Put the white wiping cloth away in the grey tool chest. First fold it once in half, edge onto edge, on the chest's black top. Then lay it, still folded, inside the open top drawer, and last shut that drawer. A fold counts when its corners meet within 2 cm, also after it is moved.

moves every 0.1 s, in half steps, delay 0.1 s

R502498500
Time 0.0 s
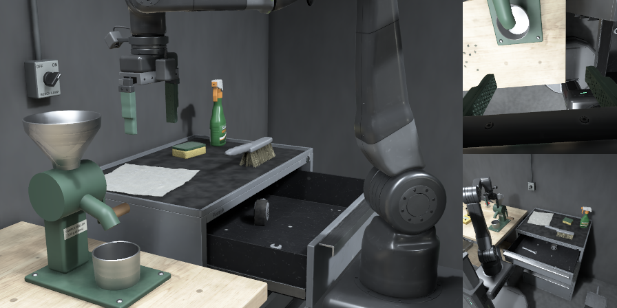C514 R464550496500600500549500587110e555477494

R506498515
R510500538500498502500
R513500565500496502500
R517498590502494502500
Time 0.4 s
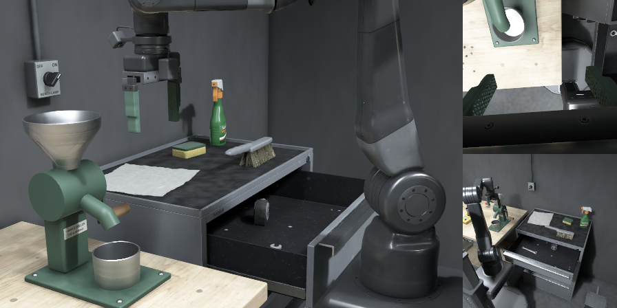C514 R465550501500600500548500588110e556477495

R519498605502494502500
R520498609502494502500
R522498609504494503500
R522498609504494503500
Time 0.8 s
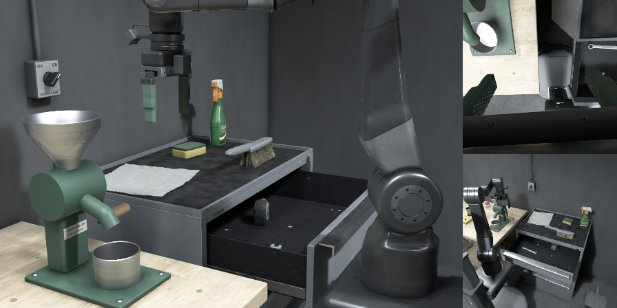C514 R468550524498600500544501590110e558477499

R520498609501494504500
R520500611501494504500
R520500611504494503500
R520498609504494503500
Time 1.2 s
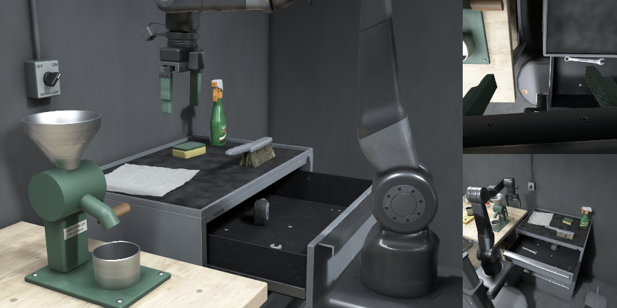C514 R473550548495600501539501592110e557477504

R520498609504494503500
R520498609504494503500
R520498609502494502500
R520498609502494502500
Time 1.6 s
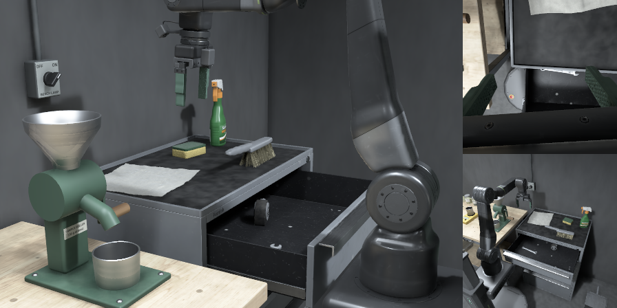C514 R476549572493600502535500594110e553479512

R521498607504494503500
R521498603504494503500
R518498586502494502500
R512500563502496502500
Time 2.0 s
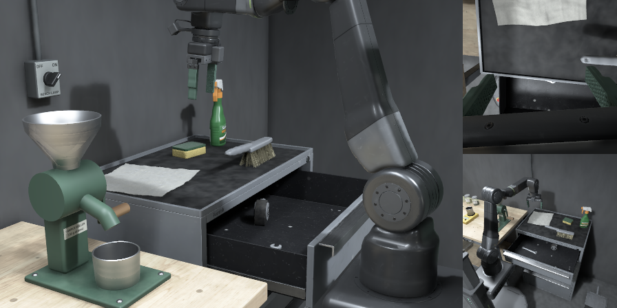C514 R481549595491600503530500595110e548482523

R508500536
hold
R502498500
hold
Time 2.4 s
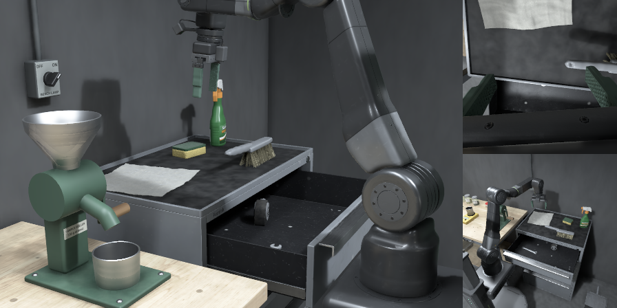C514 R482549602490599503529500596110e546485528

hold
hold
R501498496
R503496494
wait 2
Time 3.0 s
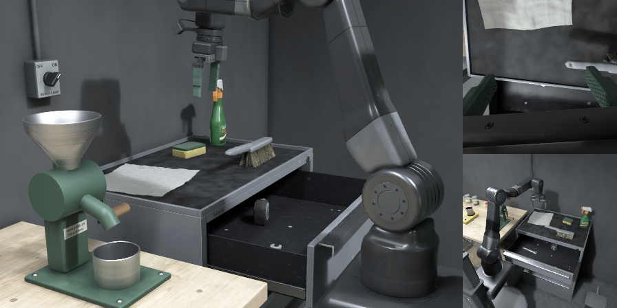C514 R482549602490599503529500596110e546484528

hold
R497518508500500498460
R491538517500500498460
R487562528498502498460
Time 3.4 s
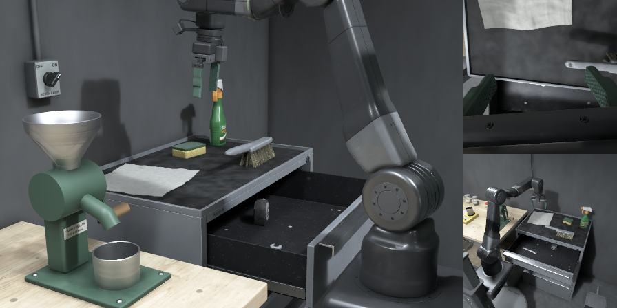C514 R481550603491599504529499596110e545485528

R486578534497502495500
R483588540499502496500
R481590541499502496460
R481588541499502494460
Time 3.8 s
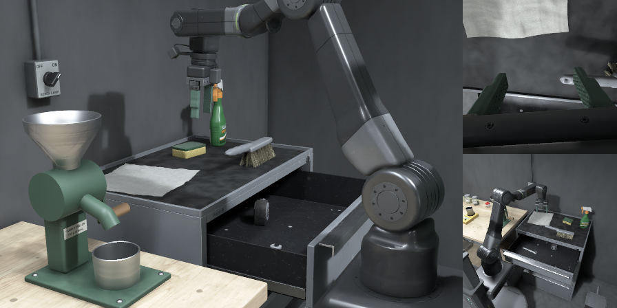C514 R478567610494600502531500595071e537491537

R481590541499502494468
R481588539499502496500
R484580538499502496500
R487562528
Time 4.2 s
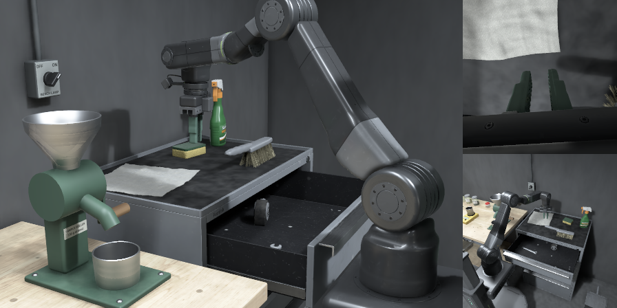C514 R473587620498600500532500595020e527502547

R491544519500502498500
R497520508
hold
hold
